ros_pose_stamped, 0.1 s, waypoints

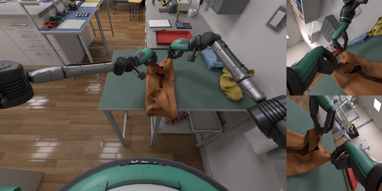R 652 -170 1017, 36 3 -93, 54 81 24, 0, tips 16 44 122, 21 58 125, 5 60 124, -12 54 122, -28 56 109. L 606 -57 1018, 46 -45 -77, -56 53 -64, 0, tips 15 -43 122, 21 -54 125, 4 -53 123, -13 -50 122, -28 -52 109. Base. Head 0 52. Camera 86 0 1416, 60 0 -80, 0 -100 0
right_pose: {position: {x: 0.6525, y: -0.1697, z: 1.0175}, orientation: {x: 0.303, y: 0.936, z: 0.072, w: 0.167}}
right_gripper: {position: 0.0000}
right_thumb: {thumb_x: 0.0161, thumb_y: 0.0444, thumb_z: 0.1217}
right_index: {index_x: 0.0214, index_y: 0.0578, index_z: 0.1249}
right_middle: {middle_x: 0.0045, middle_y: 0.0597, middle_z: 0.1245}
right_ring: {ring_x: -0.0124, ring_y: 0.0542, ring_z: 0.1217}
right_little: {little_x: -0.0276, little_y: 0.0558, little_z: 0.1094}
left_pose: {position: {x: 0.6061, y: -0.0567, z: 1.0180}, orientation: {x: -0.368, y: 0.865, z: -0.314, w: 0.130}}
left_gripper: {position: 0.0000}
left_thumb: {thumb_x: 0.0152, thumb_y: -0.0430, thumb_z: 0.1220}
left_index: {index_x: 0.0212, index_y: -0.0545, index_z: 0.1248}
left_middle: {middle_x: 0.0042, middle_y: -0.0531, middle_z: 0.1234}
left_ring: {ring_x: -0.0128, ring_y: -0.0503, ring_z: 0.1219}
left_little: {little_x: -0.0277, little_y: -0.0521, little_z: 0.1094}
base: {forward: 0.0000, left: 0.0000, turn_left: 0.000}
head: {pan: 0.000, tilt: 0.908}

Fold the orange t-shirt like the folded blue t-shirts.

right_pose: {position: {x: 0.6480, y: -0.1698, z: 1.0201}, orientation: {x: 0.302, y: 0.934, z: 0.075, w: 0.175}}
right_thumb: {thumb_x: 0.0175, thumb_y: 0.0577, thumb_z: 0.1156}
right_index: {index_x: 0.0203, index_y: 0.0475, index_z: 0.1212}
right_middle: {middle_x: 0.0047, middle_y: 0.0554, middle_z: 0.1223}
right_ring: {ring_x: -0.0129, ring_y: 0.0558, ring_z: 0.1215}
left_pose: {position: {x: 0.6165, y: -0.0455, z: 1.0206}, orientation: {x: -0.379, y: 0.861, z: -0.312, w: 0.134}}
left_thumb: {thumb_x: 0.0191, thumb_y: -0.0659, thumb_z: 0.1100}
left_index: {index_x: 0.0198, index_y: -0.0384, index_z: 0.1177}
left_middle: {middle_x: 0.0048, middle_y: -0.0488, middle_z: 0.1213}
left_ring: {ring_x: -0.0128, ring_y: -0.0502, ring_z: 0.1219}
left_little: {little_x: -0.0280, little_y: -0.0518, little_z: 0.1094}
base: {forward: -0.0002, left: 0.0001, turn_left: 0.000}
head: {pan: 0.000, tilt: 0.904}
